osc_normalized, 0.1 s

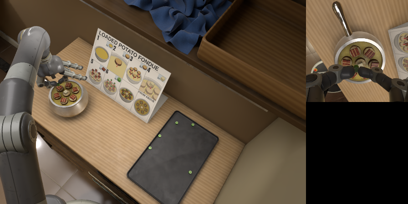R 390 572 964, 5 -2 -100, 99 -15 5, 5, tips 0 -16 158, 30 120 162, 0 12 160, -30 114 166. Base. Camera 285 -141 1923, 36 35 -87, 79 -61 8

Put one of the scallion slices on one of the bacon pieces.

[-0.004, 0.027, -0.042, 0.000, 0.000, 0.000, 0.98, 0.000, 0.000, 0.000, 0.000, 0.000, 0.000, 0.000, 0.000, 0.000, 0.000, 0.000, 0.000, 0.000, 0.000, 0.000]
